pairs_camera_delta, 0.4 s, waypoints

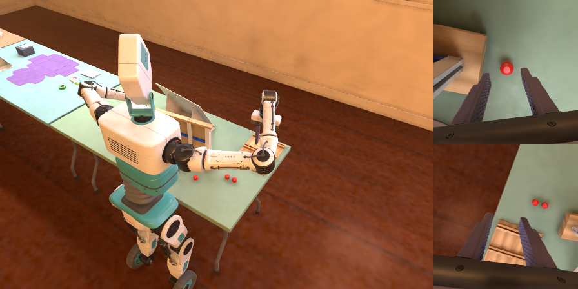R 222 -7 1471, -1 75 67, -93 -25 27, 46. L -451 -73 1971, 0 75 66, -100 -7 7, 53. Base. Camera 1334, 1 -75 -66

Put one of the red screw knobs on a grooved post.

R: position x=+0 y=+0 z=+0 | L: position x=-2 y=+44 z=+40 rotation rx=-0.2 ry=-0.4 rz=-0.2 | base forward=+0 left=+0 turn_left=+0.0
